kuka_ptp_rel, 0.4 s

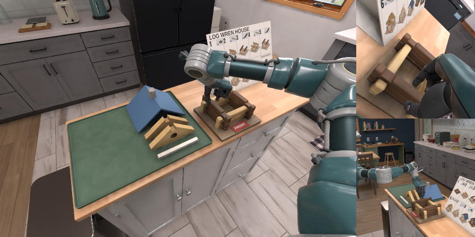R joints 99 54 -101 101 62 -104 118, 554 -312 1038, 0 0 -100, 27 -96 0, 17, tips 14 25 124, 15 69 125, 7 44 66, -10 42 57, -22 41 52. Torso joints 728. Base. Head -18 46. Camera 130 -30 1449, 65 -21 -73, -31 -95 0

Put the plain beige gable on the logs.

PTP_REL {A1 0.69, A2 -0.31, A3 1.48, A4 6.27, A5 -1.84, A6 4.00, A7 -8.51}
GRIP(17.3)
SET_thumb({thumb_x 0.9, thumb_y -0.6, thumb_z 0.0})
SET_middle({middle_x 0.0, middle_y -0.3, middle_z 3.0})
SET_ring({ring_x 0.1, ring_y -2.4, ring_z 3.7})
SET_little({little_x 0.5, little_y -0.7, little_z 4.6})
